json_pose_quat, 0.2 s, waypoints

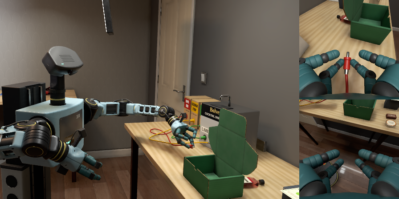R 352 -283 154, 51 64 -57, 78 -62 0, 33, tips 19 -25 109, 19 25 109, -19 21 131, -19 -21 131. L 600 262 90, 66 -55 -51, -64 -77 0, 34, tips 19 25 110, 19 -25 109, -19 -18 133, -19 9 131. Base. Camera 703 -1087 546, -22 96 -18, 97 23 4
{"right": {"position": [0.352, -0.283, 0.154], "rotation": [0.202, -0.798, -0.386, -0.416], "gripper": 0.033, "thumb": [0.019, -0.025, 0.109], "index": [0.019, 0.025, 0.109], "middle": [-0.019, 0.021, 0.131], "ring": [-0.019, -0.021, 0.131]}, "left": {"position": [0.600, 0.262, 0.090], "rotation": [0.170, 0.816, -0.296, 0.466], "gripper": 0.034, "thumb": [0.019, 0.025, 0.110], "index": [0.019, -0.025, 0.109], "middle": [-0.019, -0.018, 0.133], "ring": [-0.019, 0.009, 0.131]}, "base": [0.000, 0.000, 0.000]}

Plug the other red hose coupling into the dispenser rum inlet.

{"right": {"position": [0.352, -0.283, 0.153], "thumb": [0.019, -0.024, 0.109]}, "left": {"position": [0.616, 0.268, 0.093], "rotation": [0.118, 0.844, -0.205, 0.482], "gripper": 0.033, "middle": [-0.019, -0.010, 0.131], "ring": [-0.019, 0.001, 0.128]}}
